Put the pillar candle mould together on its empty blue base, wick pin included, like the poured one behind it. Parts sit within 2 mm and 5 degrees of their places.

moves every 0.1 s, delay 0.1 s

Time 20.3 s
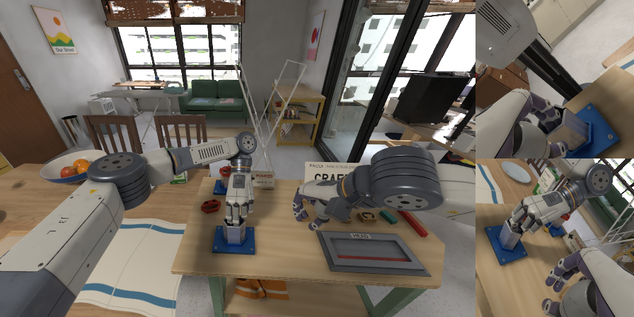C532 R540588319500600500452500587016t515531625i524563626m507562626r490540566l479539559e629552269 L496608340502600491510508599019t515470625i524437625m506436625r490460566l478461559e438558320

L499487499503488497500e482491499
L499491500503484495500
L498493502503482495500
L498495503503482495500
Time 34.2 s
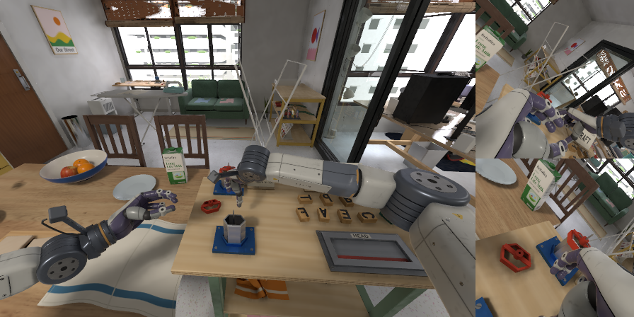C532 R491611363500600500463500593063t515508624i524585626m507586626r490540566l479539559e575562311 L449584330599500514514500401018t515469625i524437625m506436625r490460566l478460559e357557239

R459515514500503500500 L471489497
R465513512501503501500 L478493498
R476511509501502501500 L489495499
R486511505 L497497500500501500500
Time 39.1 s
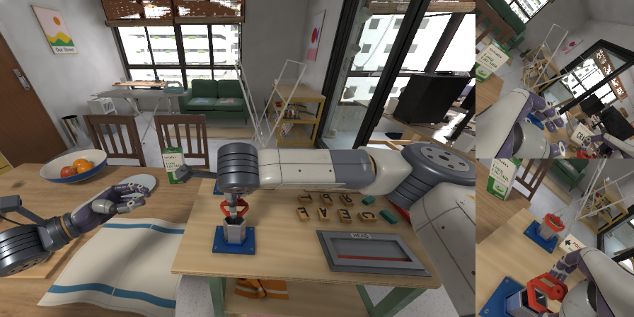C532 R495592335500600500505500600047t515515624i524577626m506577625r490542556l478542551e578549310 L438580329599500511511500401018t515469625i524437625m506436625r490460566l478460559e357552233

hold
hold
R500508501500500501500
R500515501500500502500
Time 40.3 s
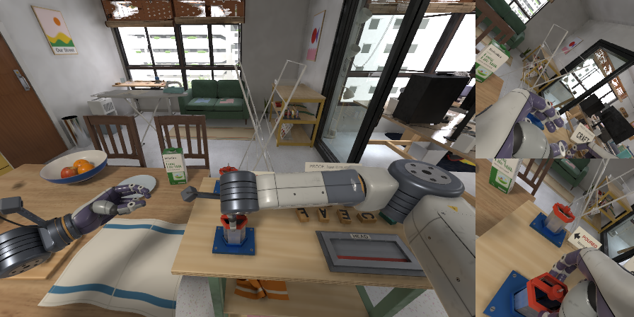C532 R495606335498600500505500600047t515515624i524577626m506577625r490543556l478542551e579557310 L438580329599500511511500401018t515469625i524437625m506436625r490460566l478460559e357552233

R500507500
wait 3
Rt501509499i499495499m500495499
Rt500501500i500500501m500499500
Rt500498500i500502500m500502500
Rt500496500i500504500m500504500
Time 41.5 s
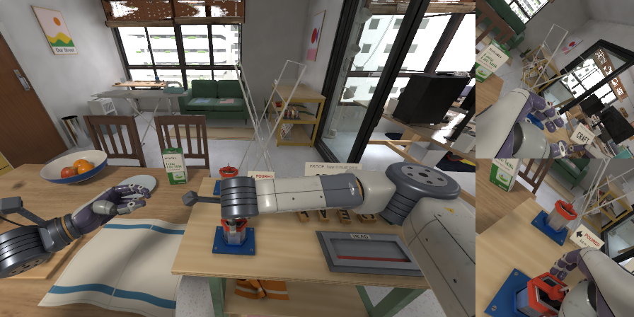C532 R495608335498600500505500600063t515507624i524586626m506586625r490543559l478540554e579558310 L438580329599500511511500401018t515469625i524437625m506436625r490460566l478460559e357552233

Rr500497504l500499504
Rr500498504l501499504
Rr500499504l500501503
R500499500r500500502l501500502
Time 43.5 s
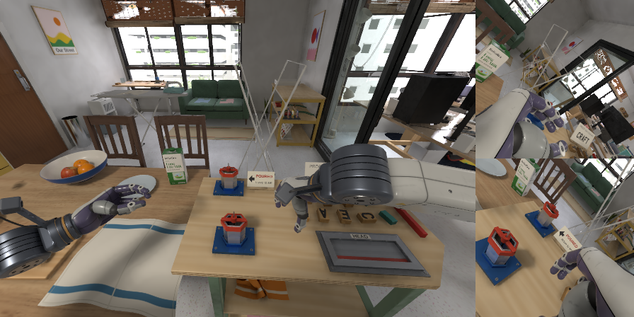C532 R531587322500600501471499596063t515508624i524586626m506585625r490540566l478539560e620552282 L438580329599500511511500401018t515469625i524437625m506436625r490460566l478460559e357552233

hold
hold
hold
hold
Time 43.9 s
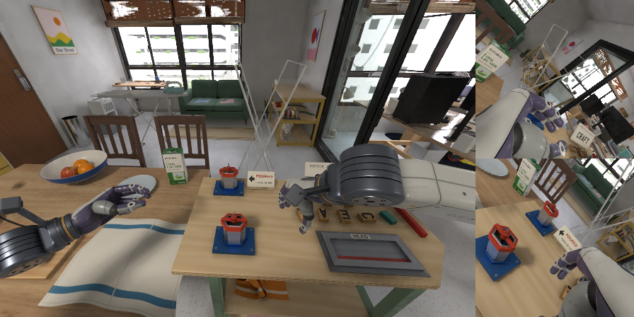C532 R532587322500600500471500596063t515508624i524586626m506586625r490540566l478539560e621552281 L438580329599500511511500401018t515469625i524437625m506436625r490460566l478460559e358552233

hold
hold
hold
hold
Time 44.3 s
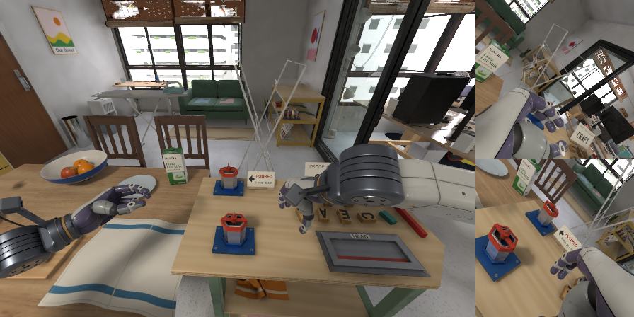C532 R532587322500600500471500596063t515508624i524586626m506586625r490540566l478539560e621552282 L438580329599500511511500401018t515469625i524437625m506436625r490460566l478460559e357552233

hold
hold
hold
hold
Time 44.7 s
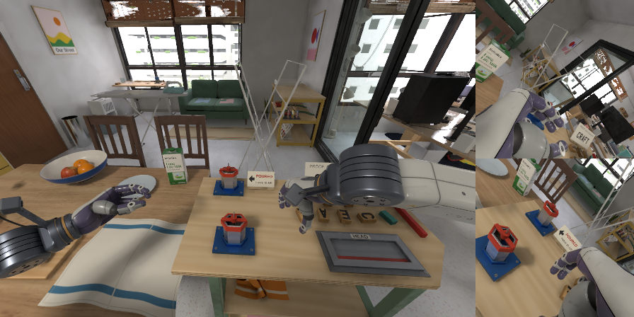C532 R532587322500600500471500596063t515508624i524586626m506586625r490540566l478539560e621552282 L438580329599500511511500401018t515469625i524437625m506436625r490460566l478460559e357552233

done
